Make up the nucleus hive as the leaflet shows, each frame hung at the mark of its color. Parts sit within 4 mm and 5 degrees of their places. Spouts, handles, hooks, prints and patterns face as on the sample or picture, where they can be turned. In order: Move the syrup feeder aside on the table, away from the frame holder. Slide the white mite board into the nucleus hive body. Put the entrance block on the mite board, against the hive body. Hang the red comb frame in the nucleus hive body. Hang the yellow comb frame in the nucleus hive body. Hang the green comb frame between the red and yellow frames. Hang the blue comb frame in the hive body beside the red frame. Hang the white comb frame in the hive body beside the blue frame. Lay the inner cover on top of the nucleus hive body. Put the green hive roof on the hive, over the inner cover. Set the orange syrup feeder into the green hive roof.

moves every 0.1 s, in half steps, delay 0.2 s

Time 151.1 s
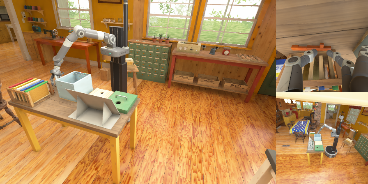C529 R274690620484589457588493453029t500473676i530622659m500525678r470625657e349555668

R499512494
R496524488
R494538483
R492542479500502500500
R494540483
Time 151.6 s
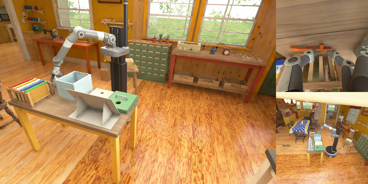C529 R274693619484589457588493453029t500473676i530622659m500525678r470625657e349558667

R495532485
R496520491
R497512495t500504500i500503498m500495500
R498508496t500508500m500492500
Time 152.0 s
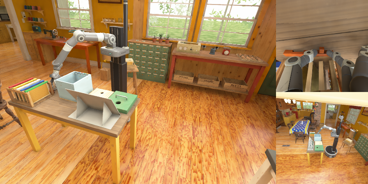C529 R272702615484589458587493452029t500473676i530622659m500525678r470625657e348568666

R498508496t500506498i500501499m500490497r500499501
Rt500515495i500495504m500477491r500496504
Rt500523490i500493506m500467483r500492507
Rt500524490i500492506m500467483r500491507
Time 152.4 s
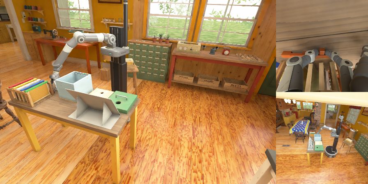C529 R271703614483589457587494452017t500478675i530624658m500518678r470625657e347570665

Ri500492506r500492506
Ri500492506r500492506
Ri500492505r500492505
Ri500492505r500492505
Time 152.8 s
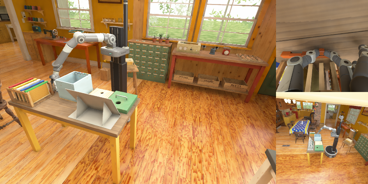C529 R271704614483589457587494452011t500480674i530615664m500515676r470615665e347570665

Ri500492505r500493504
Ri500492505r500493504
Ri500492505r500493504
R503500501
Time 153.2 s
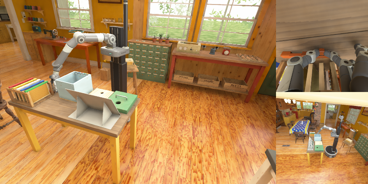C529 R271704614483589457587494452011t500481674i530606671m500515676r470606671e347570665

R504488504r500496502
R504470513
R506446526t500517493m500474488r500497501
R512432541t500512496i500498501m500482493r500495502
